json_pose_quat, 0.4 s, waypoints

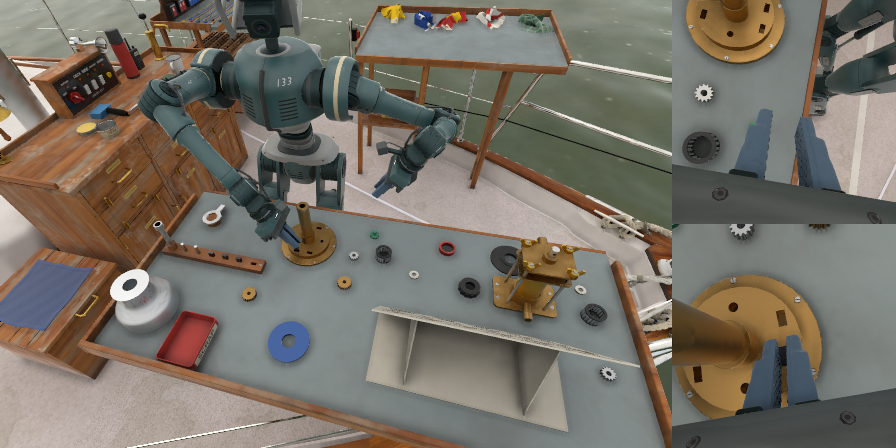R 438 160 953, 0 55 -83, 100 1 1, 7. L 288 370 1062, 0 -56 -83, -100 0 0, 22. Base. Camera 998 475 1724, -63 -21 -75, -26 96 -5
{"right": {"position": [0.438, 0.160, 0.953], "rotation": [0.202, -0.674, -0.681, -0.204], "gripper": 0.007}, "left": {"position": [0.288, 0.370, 1.062], "rotation": [0.207, 0.676, -0.676, 0.205], "gripper": 0.022}, "base": [0.000, 0.000, 0.000]}

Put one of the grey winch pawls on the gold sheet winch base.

{"right": {"position": [0.438, 0.160, 0.947], "rotation": [0.201, -0.676, -0.678, -0.205], "gripper": 0.000}, "left": {"position": [0.289, 0.370, 1.062]}}
